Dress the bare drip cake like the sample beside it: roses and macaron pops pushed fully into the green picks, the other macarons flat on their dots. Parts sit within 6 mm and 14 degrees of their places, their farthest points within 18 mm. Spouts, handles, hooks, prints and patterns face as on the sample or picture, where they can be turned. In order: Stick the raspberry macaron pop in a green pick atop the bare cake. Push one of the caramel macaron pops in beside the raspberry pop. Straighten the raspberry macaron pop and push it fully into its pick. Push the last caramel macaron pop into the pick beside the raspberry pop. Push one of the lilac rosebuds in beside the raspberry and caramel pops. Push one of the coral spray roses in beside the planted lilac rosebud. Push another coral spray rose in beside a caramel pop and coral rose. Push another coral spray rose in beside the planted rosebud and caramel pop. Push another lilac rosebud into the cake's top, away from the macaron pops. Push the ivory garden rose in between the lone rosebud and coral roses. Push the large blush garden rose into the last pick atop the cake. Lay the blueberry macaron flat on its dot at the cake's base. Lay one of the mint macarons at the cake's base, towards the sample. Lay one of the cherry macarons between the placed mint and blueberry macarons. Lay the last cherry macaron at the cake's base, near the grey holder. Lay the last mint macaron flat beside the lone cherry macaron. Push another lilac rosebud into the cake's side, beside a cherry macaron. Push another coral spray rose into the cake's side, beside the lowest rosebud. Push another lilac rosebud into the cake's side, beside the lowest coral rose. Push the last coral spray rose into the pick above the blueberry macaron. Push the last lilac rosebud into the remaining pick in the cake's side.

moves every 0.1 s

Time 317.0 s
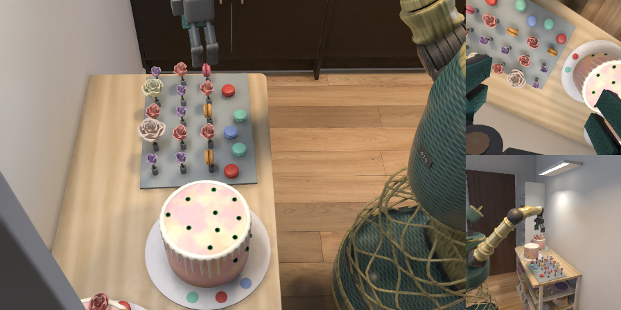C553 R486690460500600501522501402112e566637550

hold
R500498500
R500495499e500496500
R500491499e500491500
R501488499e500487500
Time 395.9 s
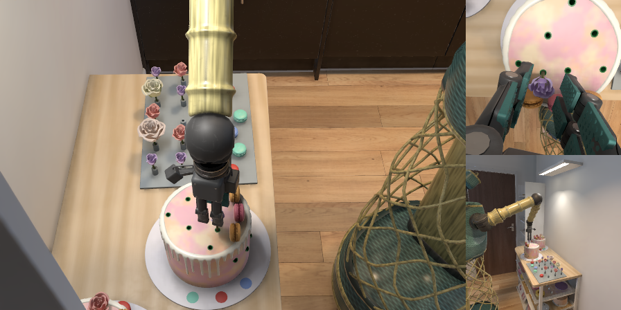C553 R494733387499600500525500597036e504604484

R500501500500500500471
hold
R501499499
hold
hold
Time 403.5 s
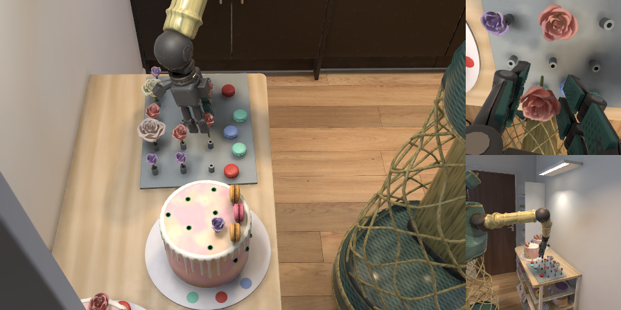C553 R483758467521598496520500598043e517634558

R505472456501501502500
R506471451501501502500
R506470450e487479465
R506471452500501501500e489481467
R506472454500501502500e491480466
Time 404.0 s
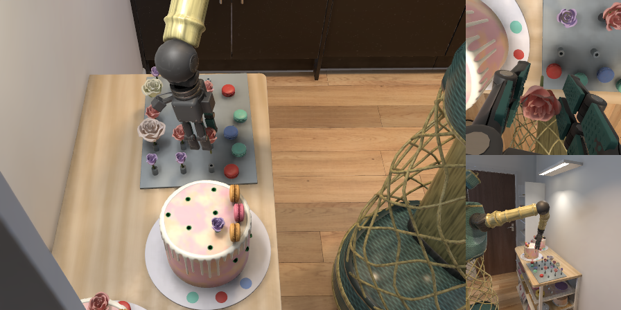C553 R486743441517598497521500598043e510621540

R505472453e492478464
R506472452500501501500e493479464
R506471452500501502500e494480463
R506471452500501502500e495482461
R506474451500501502500e496483460
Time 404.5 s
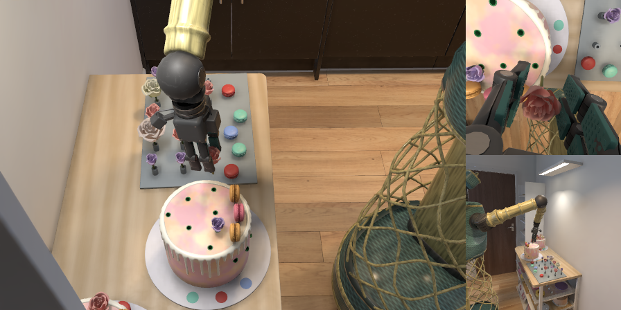C553 R489728415514599497523499597043e506609519

R506480451e496487459
R505496459500501501500
R503513469500501502500
R502519484
R500516495
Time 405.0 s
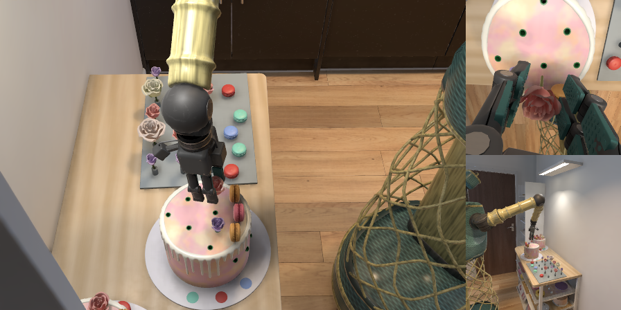C553 R491730398512599498524499597043e504606499

R500509501
hold
R501500500
hold
hold
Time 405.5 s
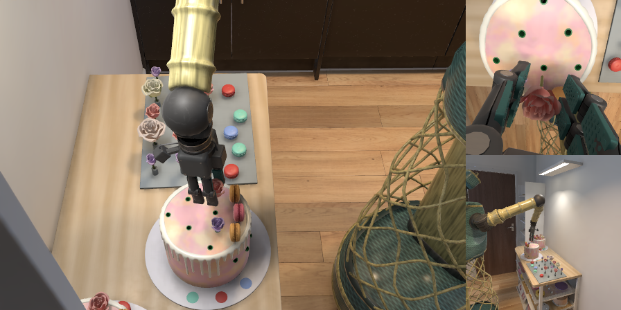C553 R491731398512599497524500597043e503607499

hold
R499508501500500498500
R497515501500500497500
R497518500
R499515500500500499500e496510497
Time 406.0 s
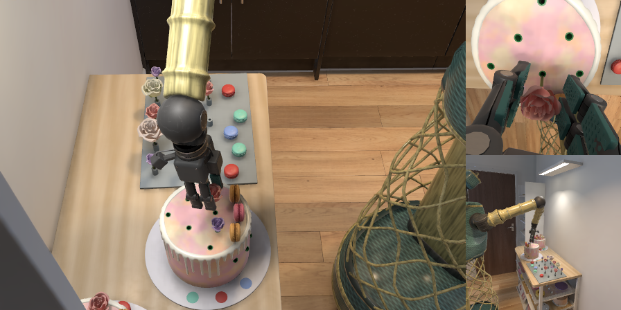C553 R489737398514599497524499597043e502611498

R501512500e496510498
R501509500
R501507499
R501506500
R500503500
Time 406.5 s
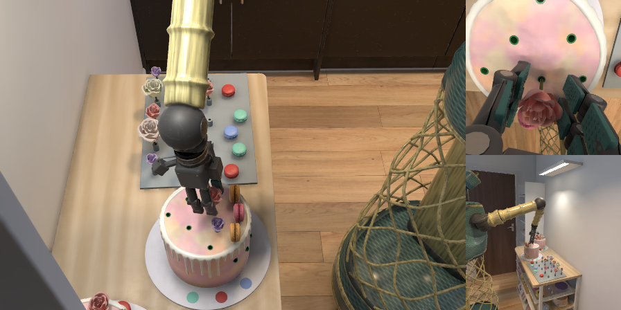C553 R490742399515599497524499597043e500614497

hold
hold
R501500499500500500505
hold
hold
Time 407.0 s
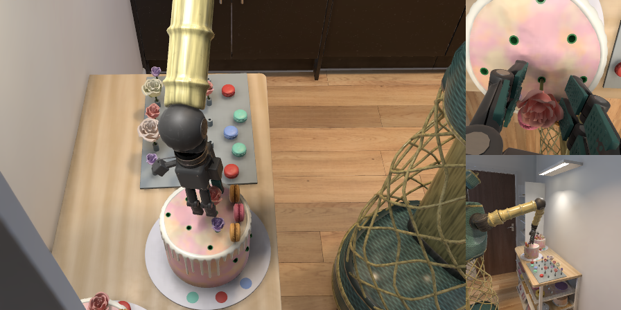C553 R490742398515599497524499597048e500615496

R500499500
R500497500500500501500
R500486500501500504500
R502475499501500507500
R508473497502500509500
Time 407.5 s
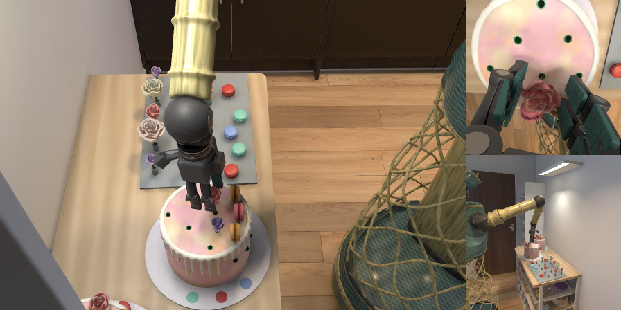C553 R490735398508600498524500597048e502609496

R513478496502500510500
R510488497502500507500
R504496499e502495498
hold
R499501501500500499460
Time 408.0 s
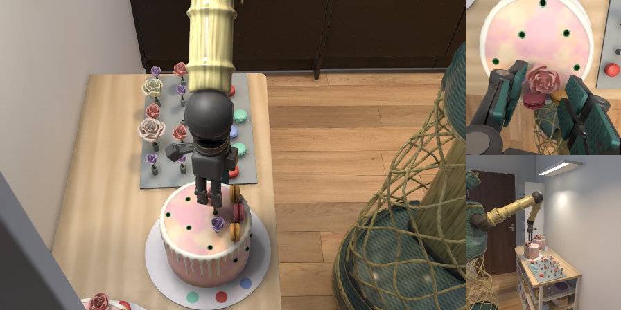C553 R493731398500600500524500597048e506600493

R500500500500500500460
R501499499500500500460
hold
hold
hold
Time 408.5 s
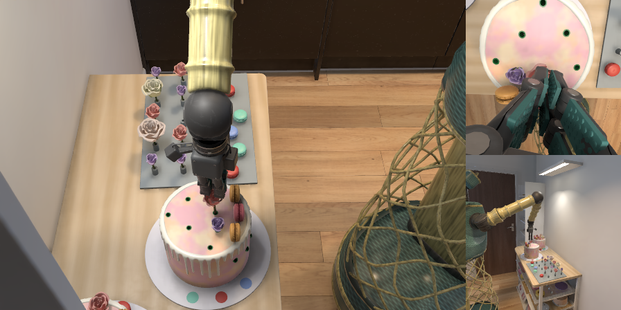C553 R493731398500600500524500597004e506601494

R501501500
R502509499
R502518499
R501522499
R501523500
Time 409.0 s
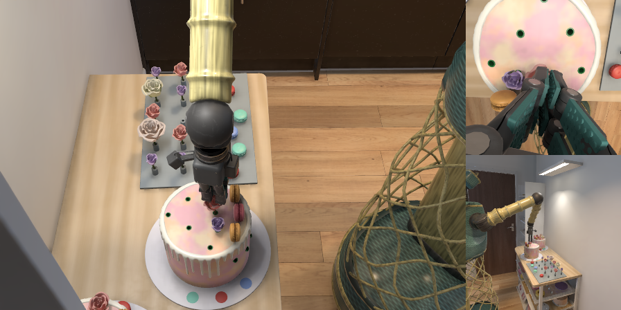C553 R494736397500600500524500597002e504603491

R501521500
R500515500
R500509500
hold
hold
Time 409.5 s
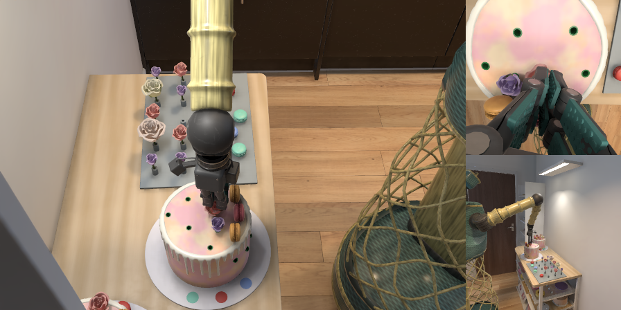C553 R494742397500600500524500597003e503605488

hold
hold
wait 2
R499496500500500500510e500500505
R499488501500501500500e502496509
R498479505499503500500e505490514
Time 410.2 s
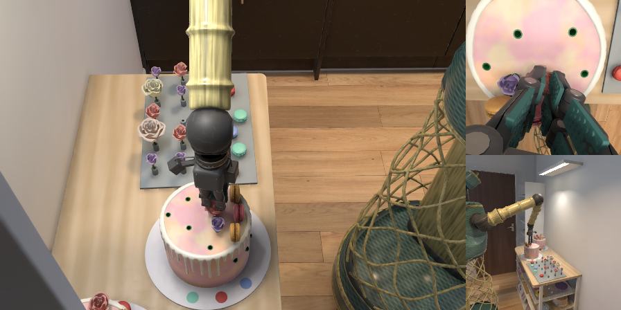C553 R493740398500600500525500597015e504605490

R496475511499506500540e507488520
R489483525499512499500e506493531
R482496539500517498500e504501540
R478506547500518498500e503507542
R476512550499518498500e504509542
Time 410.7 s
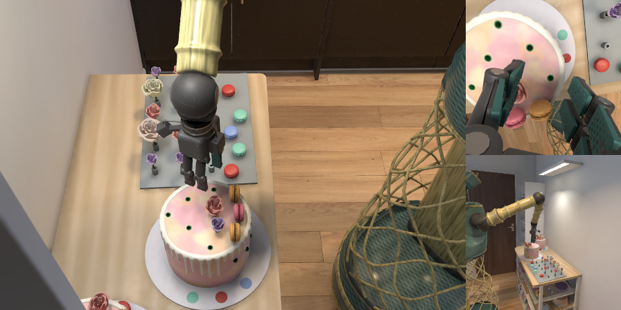C553 R486734414502600498547500588055e507603508

R478514549499518498500e504511540
R478514547500518498500e505512540
R478514547500517498500e506514538
R478515548500517498500e507514537
R477515549500518499500e508514536
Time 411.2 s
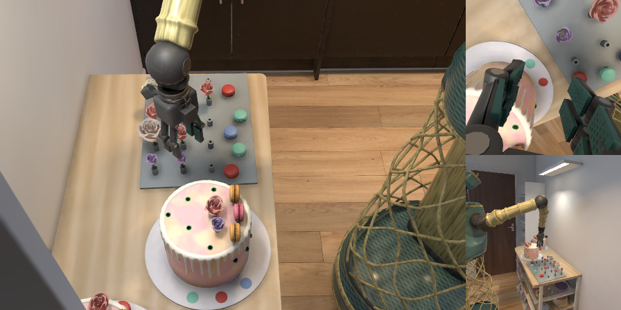C553 R475741438505600495571499570055e509611530

R477514548500518499500e509514534
R478514548500517498500e509515532
R478514548500517498500e509516530
R478514548500517499500e510516529
R477515549500518499500e510517528
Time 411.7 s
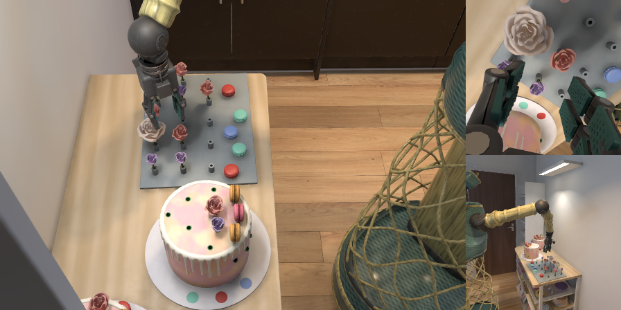C553 R460750467507599492592497540055e515620548

R477514548500518498500e510518526
R478514548500517498500
R479514545500516499500
R482513538500514499500
R490514522500509499500
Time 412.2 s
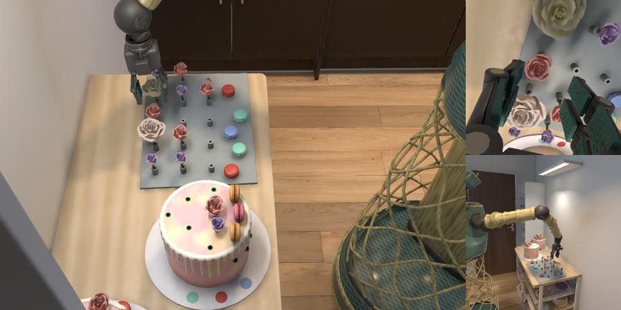C553 R448758492507599488599494510055e519629560

R497514507
R500507498
R502501497
hold
hold
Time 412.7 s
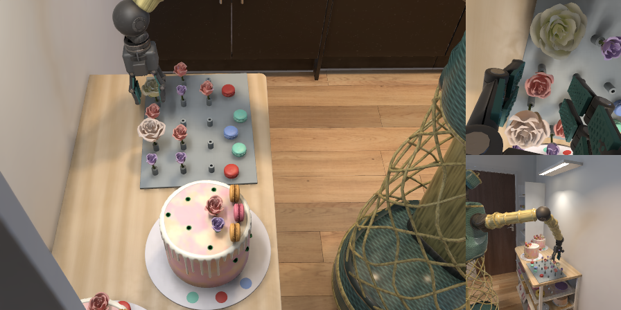C553 R447762495507599488600494507055e518630559

hold
hold
R502499497
R503499497
hold
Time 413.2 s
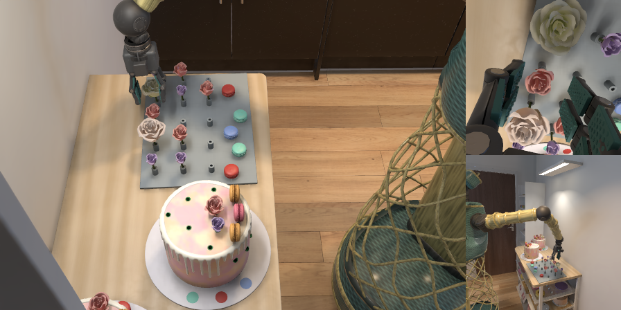C553 R447761494507599488600494507055e518629559

hold
hold
hold
R500508501500501501500e500508503
R499516501500501503500
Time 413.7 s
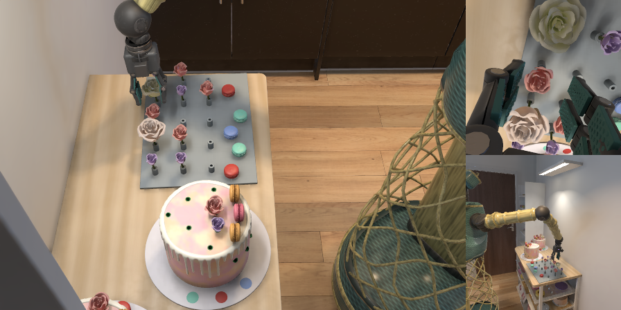C553 R448762493506599489600494506055e518630559

R499526501
R499530500499500502500
R501525500
R503514498
R503504498
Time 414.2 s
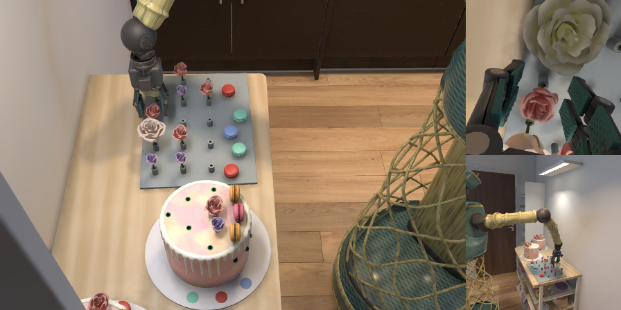C553 R448775494504599488600497506055e514635555

R502500498
hold
R502498497501500500491
hold
hold
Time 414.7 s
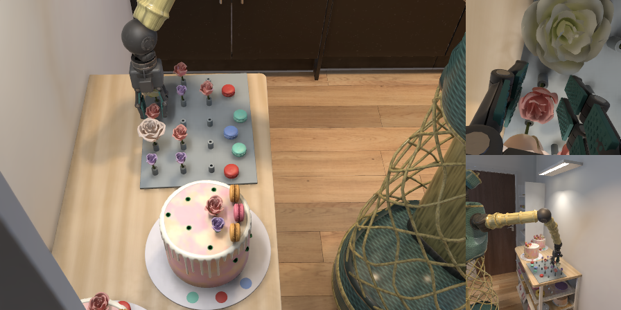C553 R448776493504599488600497506046e514634554

hold
hold
hold
R500501501500500500497
R500501501
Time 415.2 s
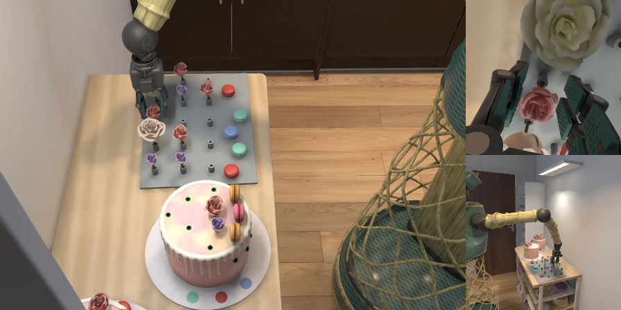C553 R448775493503599488600497506046e514634554

hold
R500501500
hold
R500501500500500500496
R501500500500500501509
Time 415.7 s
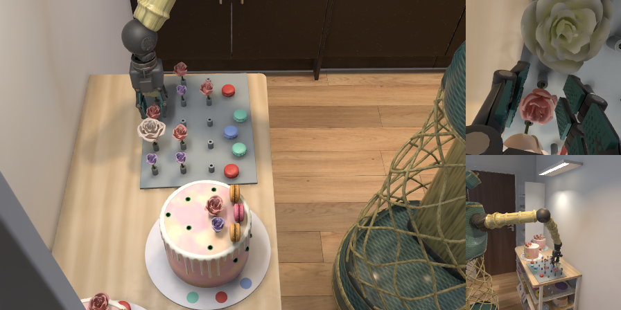C553 R448776493504599488600497506043e514635554

hold
R501500499500500500500
hold
hold
hold
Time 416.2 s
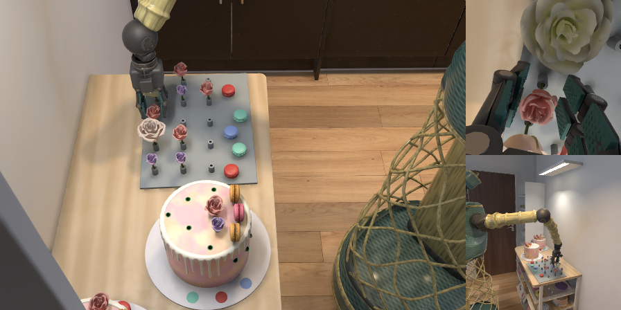C553 R448776493503599488600497506044e514635554

hold
R500499500
R499499501
R500499501
hold
hold
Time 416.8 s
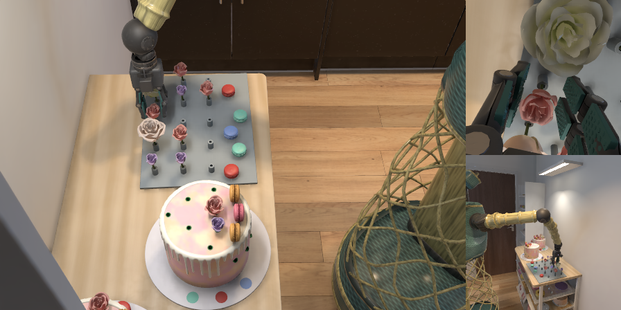C553 R448776494503599488600497506044e514635555

R500494500e504500506
R500488499
R501483499
R501481499
R500480499
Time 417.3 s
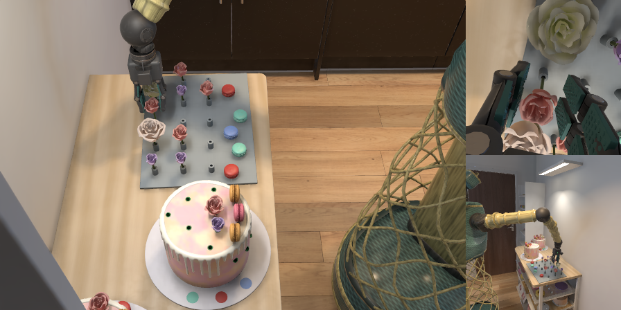C553 R448769493503599488600498506044e517633558

R500478499
R501473499
R502466497e511489511
R504459492e512486511
R508455485e511482507
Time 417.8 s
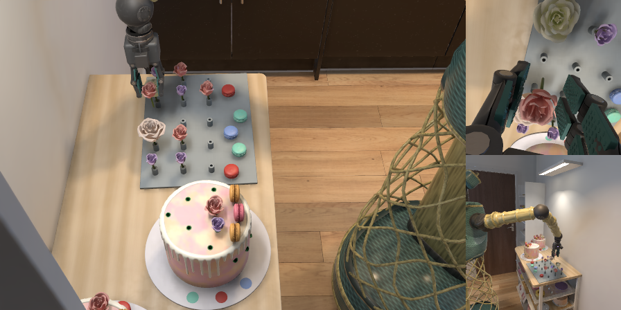C553 R449751492503599488600498506044e522627563

R514459475e508478501
R519465467500501500500e504477494
R523474460e499477487
R526483456e494480481
R527488454501500500500e491483477
